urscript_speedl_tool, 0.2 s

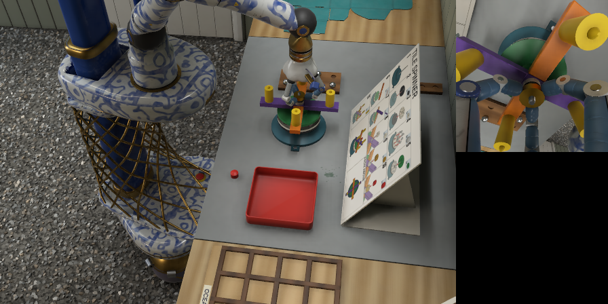R 119 1114 1215, -1 100 -1, -98 -1 18, 27, tips 0 -22 132, 19 11 132, -18 11 132. Base. Camera 1228, -5 73 68, 100 7 0

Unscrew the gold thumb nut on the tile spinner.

speedl(in_tool([0.001, -0.002, -0.001, -0.01, 0.00, 0.41]), a=5)
rq_move(202)
set_thumb([0.000, -0.011, 0.003])
set_index([0.015, 0.008, 0.004])
set_middle([-0.008, 0.003, 0.003])
set_base([0.000, 0.000, 0.00])
